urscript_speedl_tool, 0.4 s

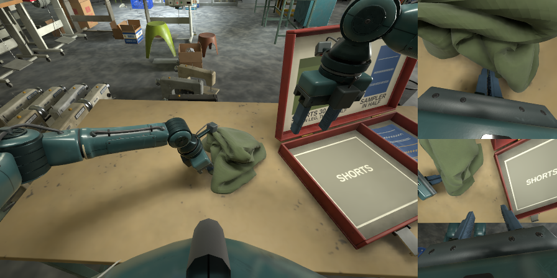R 224 274 315, -1 100 1, 98 1 18, 59. L 0 516 386, 38 91 18, 41 1 -91, 4. Base. Head 0 45. Camera 535, 0 71 71, 100 0 0

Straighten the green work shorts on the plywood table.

speedl(in_tool([0.000, 0.000, 0.000, 0.00, 0.00, 0.00]), a=5) # right
rq_move(118) # right
speedl(in_tool([0.000, 0.001, -0.005, -0.01, -0.01, 0.00]), a=5) # left
rq_move(255) # left
set_base([0.000, 0.000, 0.000])
set_head([0.00, 0.00])
